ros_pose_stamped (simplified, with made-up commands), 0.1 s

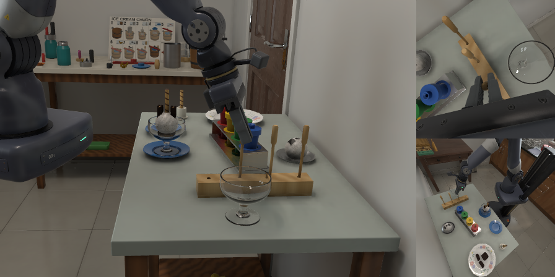R 569 49 129, 40 8 -91, 10 -99 -4, 11. Camera 702 -731 395, -25 91 -33, 96 27 4
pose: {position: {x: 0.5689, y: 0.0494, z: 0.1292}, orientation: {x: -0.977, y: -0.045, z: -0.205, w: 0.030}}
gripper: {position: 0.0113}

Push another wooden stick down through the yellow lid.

pose: {position: {x: 0.5706, y: 0.0488, z: 0.1493}, orientation: {x: -0.977, y: -0.045, z: -0.206, w: 0.030}}
gripper: {position: 0.0076}
